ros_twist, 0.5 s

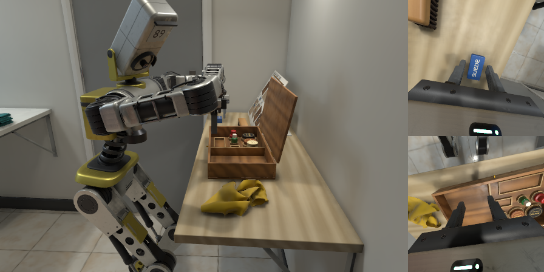R 333 61 963, 0 0 -100, -16 99 0, 52. L 278 597 852, 5 -25 -97, -98 -20 0, 47. Base. Camera 494 -969 1311, -18 92 -34, 98 19 -1

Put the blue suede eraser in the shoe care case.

right_twist: {linear: {x: -0.001, y: -0.002, z: 0.000}, angular: {x: 0.00, y: 0.00, z: 0.00}}
right_gripper: {position: 0.052}
left_twist: {linear: {x: 0.000, y: 0.000, z: -0.002}, angular: {x: 0.00, y: 0.00, z: 0.00}}
left_gripper: {position: 0.019}
cmd_vel: {linear: {x: 0.000, y: 0.000}, angular: {z: 0.000}}
